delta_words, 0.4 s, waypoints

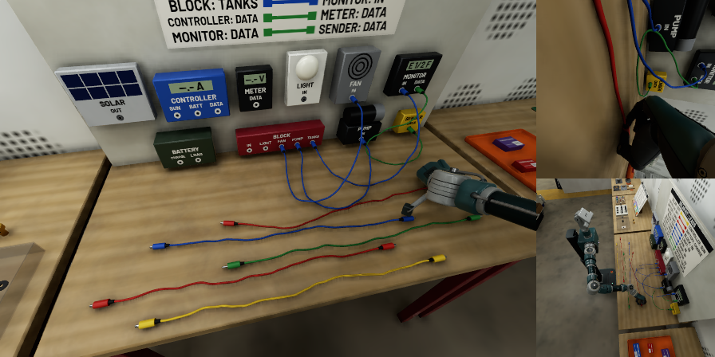R 521 518 482, 76 63 15, -20 0 98, 2, tips 17 34 106, 18 59 108, 7 44 68, -10 40 61, -21 40 55. Base. Head -12 45. Camera 521, 0 71 71, 100 0 0

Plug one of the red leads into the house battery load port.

R up 11 tipaway 0 close 2t502518489i504481488m500500496r500501497l500501497 B500500500
